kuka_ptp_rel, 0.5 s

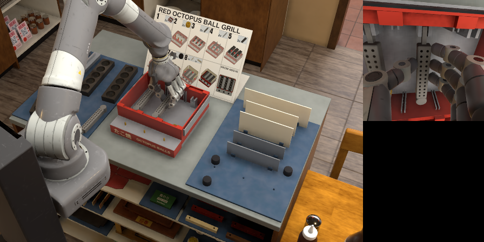R joints -30 52 -20 94 2 44 74, 629 115 917, 2 -13 -99, 19 -97 13, 19, tips 0 -22 175, 30 20 178, 0 20 178, -30 20 178. Torso joints 884. Base. Camera -349 -769 2146, 53 45 -72, 63 -77 -1

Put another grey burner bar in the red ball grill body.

PTP_REL {A1 0.01, A2 0.03, A3 0.00, A4 -0.05, A5 -0.01, A6 0.03, A7 0.00}
GRIP(27.5)
SET_thumb({thumb_x 0.0, thumb_y -12.8, thumb_z 3.3})
SET_index({index_x 0.0, index_y 7.3, index_z 1.2})
SET_middle({middle_x 0.0, middle_y 7.5, middle_z 1.3})
SET_ring({ring_x 0.0, ring_y 7.5, ring_z 1.4})
